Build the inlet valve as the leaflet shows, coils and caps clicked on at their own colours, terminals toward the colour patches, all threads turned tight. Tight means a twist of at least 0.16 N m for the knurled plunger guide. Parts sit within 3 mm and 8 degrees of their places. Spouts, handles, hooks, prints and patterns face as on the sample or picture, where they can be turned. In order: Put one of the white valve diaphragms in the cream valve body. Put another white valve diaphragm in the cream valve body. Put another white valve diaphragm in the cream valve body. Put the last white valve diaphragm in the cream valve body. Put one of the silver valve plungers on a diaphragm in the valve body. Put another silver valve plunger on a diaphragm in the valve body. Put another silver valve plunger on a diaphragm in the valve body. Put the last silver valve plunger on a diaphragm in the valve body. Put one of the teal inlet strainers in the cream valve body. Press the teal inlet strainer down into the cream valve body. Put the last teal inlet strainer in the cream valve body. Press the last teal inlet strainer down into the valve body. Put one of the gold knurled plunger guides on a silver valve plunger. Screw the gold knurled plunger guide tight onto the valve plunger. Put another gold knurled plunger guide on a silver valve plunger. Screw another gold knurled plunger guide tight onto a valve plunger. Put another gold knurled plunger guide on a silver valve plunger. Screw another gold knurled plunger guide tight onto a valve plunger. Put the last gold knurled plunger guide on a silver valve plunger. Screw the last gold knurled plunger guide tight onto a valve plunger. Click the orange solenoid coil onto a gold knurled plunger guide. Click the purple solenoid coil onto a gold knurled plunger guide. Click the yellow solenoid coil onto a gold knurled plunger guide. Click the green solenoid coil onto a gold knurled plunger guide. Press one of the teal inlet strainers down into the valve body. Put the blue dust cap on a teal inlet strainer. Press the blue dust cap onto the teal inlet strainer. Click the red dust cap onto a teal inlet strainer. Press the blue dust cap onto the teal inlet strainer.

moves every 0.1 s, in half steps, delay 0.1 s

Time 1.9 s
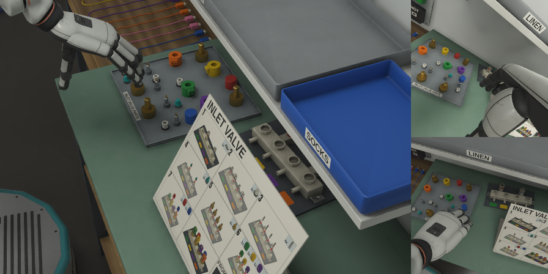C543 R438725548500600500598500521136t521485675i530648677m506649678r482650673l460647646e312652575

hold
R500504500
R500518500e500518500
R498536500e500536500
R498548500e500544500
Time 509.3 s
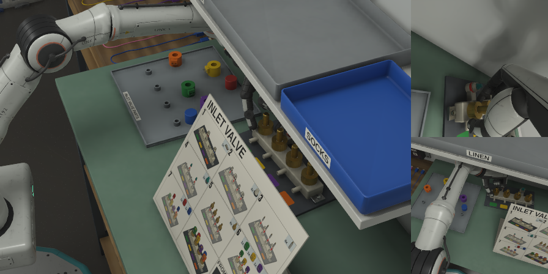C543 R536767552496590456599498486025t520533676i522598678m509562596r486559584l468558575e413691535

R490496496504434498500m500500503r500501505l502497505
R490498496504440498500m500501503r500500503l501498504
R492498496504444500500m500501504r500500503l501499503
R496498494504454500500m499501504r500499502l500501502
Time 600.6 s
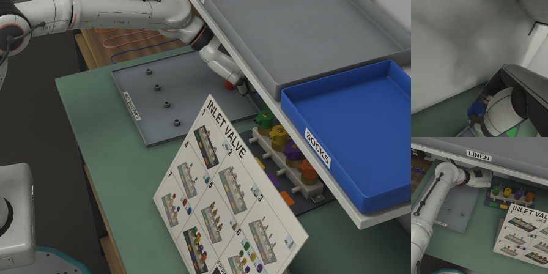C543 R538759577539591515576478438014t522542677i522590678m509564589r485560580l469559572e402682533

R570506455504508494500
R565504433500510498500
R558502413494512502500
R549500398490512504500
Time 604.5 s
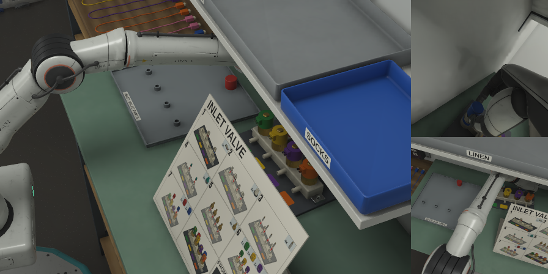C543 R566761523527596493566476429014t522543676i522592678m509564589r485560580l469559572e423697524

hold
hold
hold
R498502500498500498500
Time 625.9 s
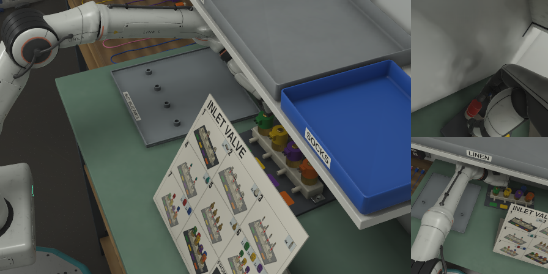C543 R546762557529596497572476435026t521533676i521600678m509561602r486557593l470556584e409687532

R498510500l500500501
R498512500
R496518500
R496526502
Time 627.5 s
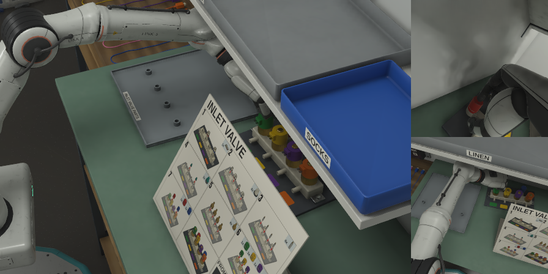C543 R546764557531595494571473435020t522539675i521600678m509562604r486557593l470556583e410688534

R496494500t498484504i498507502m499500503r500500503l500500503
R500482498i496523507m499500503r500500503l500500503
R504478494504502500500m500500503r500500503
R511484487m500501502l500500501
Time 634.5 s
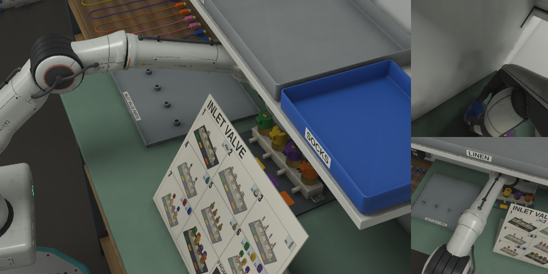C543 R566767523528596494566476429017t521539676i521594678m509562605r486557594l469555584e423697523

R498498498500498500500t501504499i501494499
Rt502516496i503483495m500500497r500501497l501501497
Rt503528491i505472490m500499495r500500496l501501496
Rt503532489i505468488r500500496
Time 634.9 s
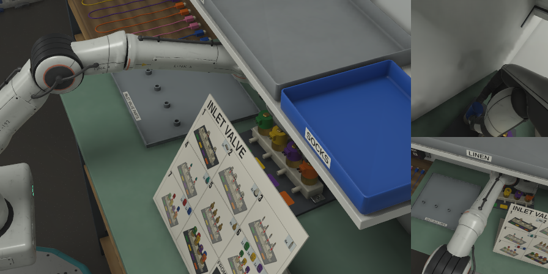C543 R566767523528596494567476429014t522541676i522591678m509562604r486557593l470556583e423697523

R498496500t503532489i505468488m500500495r500500496l501501496
R498494500500502500500m500500495r500500496
R498492500m500500496r500500496l500501497
R498490500m500500496r500501496l500501497
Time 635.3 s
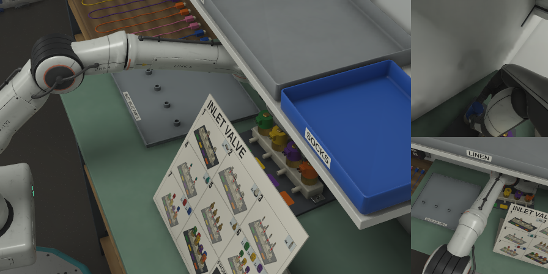C543 R566767523528596494566477429012t522543676i522590678m510562597r486557587l470557578e423697523

Rm500500496r500501496l500501497
Rm500500496r499501496l500501497
Rm500501496r499501497l500501497
hold
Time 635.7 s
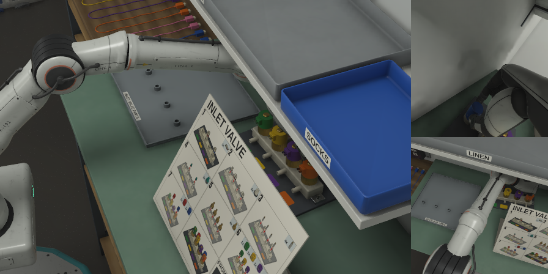C543 R566767523527596494566477429012t521542676i522590678m510562592r486558582l470559574e424697523

R498492500t502524493i503475492r500501499
R498494500t501508498i501491498m500500501r500500501l500500501
R498498500500502498500t500499500i501500500m500499502
Ri501501500
Rt500499500i500502500
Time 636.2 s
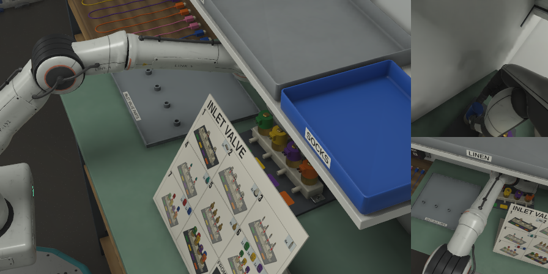C543 R566767523528596494566477428014t521541676i522591678m510562591r486558582l469559573e424697523

Rt501498500i500502500
Rt501495500i500505500m500500502r500499502l501499501
R496488500502500498500t501489500i500510499m499500507r500499503l501498505
R492476504506502494500t500488500i500512499m499500509r500501506l500499505
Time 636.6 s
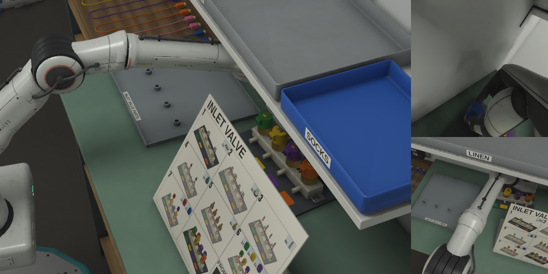C543 R566766524528596494565476428021t522536676i522597678m510562593r486557583l469558575e423697523

R486466511513502487500i499508500m499500509r500500506l501498506
R481464517519502481500m500500506r500500505l501498505
R473464521521502477500l501498504
R467464526523502475500m500501502r500500503l500500503
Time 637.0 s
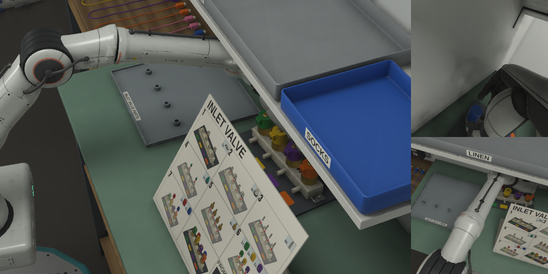C543 R565760526537593502562477425036t521526676i521607678m509561603r486557590l470556582e418691522

R459466528525502475500r500500503l500500502
R451468532525500477500
R441474533519496481500
R432478535515494485500
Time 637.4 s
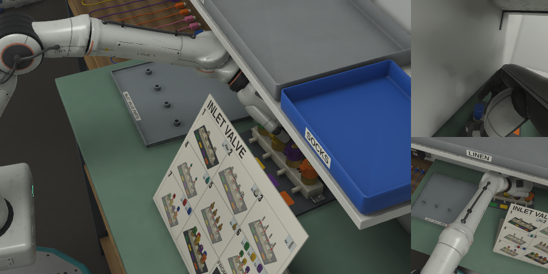C543 R557752534554582517557479421037t522526676i521607678m509562605r486557593l470555585e404681520

R414482536508490494500
R400488537498486504500
R394492535491486512500
R401498529483488517500
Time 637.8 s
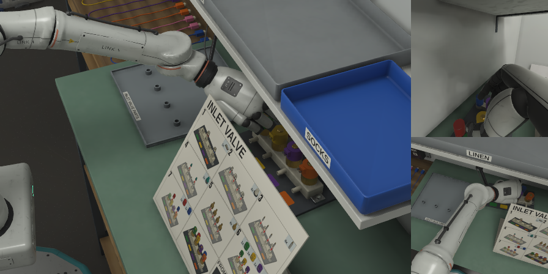C543 R536748543557578526563479425037t522526676i521607678m509562605r486557593l470555585e383671516

R411502526477490521500
R421502524475494525500
R435502521473502525500
R449504520475508525500
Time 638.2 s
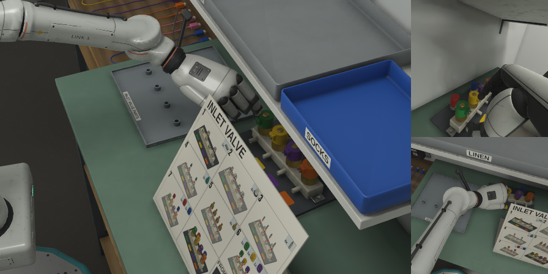C543 R518749548546588516569477432037t522526676i521607678m509562605r486557593l470555585e375669515

R463506518479512523500
R477506513483512519500
R486508507487510515500
R494508502492506510500
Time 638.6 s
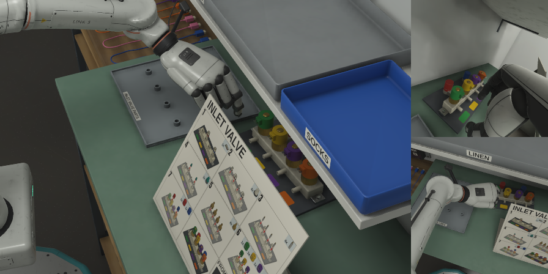C543 R509750551533594498567475430037t521526676i521607678m509562605r486557593l470555585e378670519

R496504502
R498500500500502502500
hold
hold
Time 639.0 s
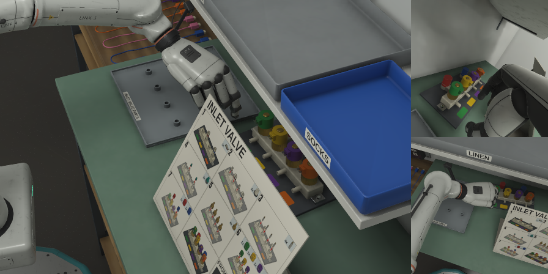C543 R508752551529596494566476429037t521526676i521607678m509562605r486557593l470555585e381671522

hold
hold
R500498496
hold
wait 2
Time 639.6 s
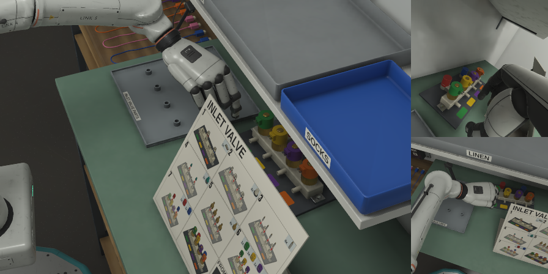C543 R508752551528596494566476429037t521526676i521607678m509562605r486557593l470555585e381671522

hold
hold
hold
hold
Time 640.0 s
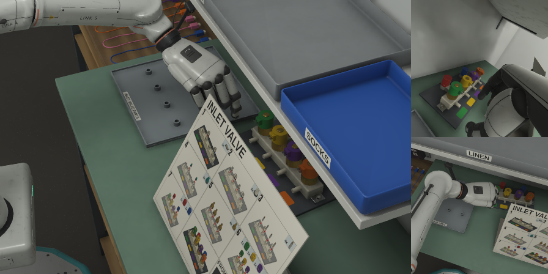C543 R508752551528596494566476429037t521526676i521607678m509562605r486557593l470555585e381671522

hold
hold
hold
hold
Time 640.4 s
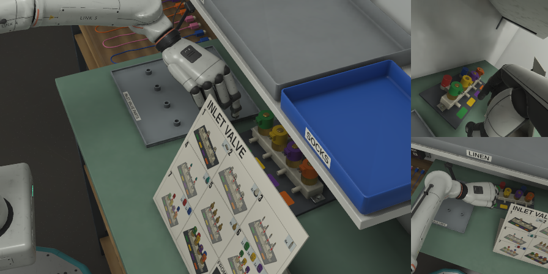C543 R508752551528596494566476429037t521526676i521607678m509562605r486557593l470555585e381671522

done
